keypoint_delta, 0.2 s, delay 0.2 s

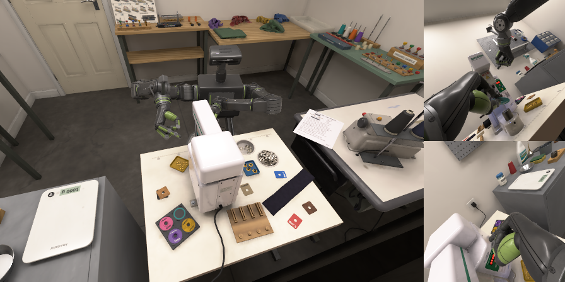R -103 511 497, 76 40 -52, -61 14 -78, 0, tips 21 44 80, 18 48 125, 6 44 74, -10 40 66, -22 39 60. L -16 648 695, -27 43 -86, 16 90 40, 0, tips 15 -39 124, 18 -51 126, 6 -44 66, -9 -41 59, -21 -40 53. Base. Camera 1515, 3 73 68, 100 -4 0

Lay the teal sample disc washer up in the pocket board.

R497417474508516534510522534t500500500i500500500m500500501r500500500l500500500 L489475514502523516500526512t501493498i501507497m500499498r499499498l500500500 B500500500
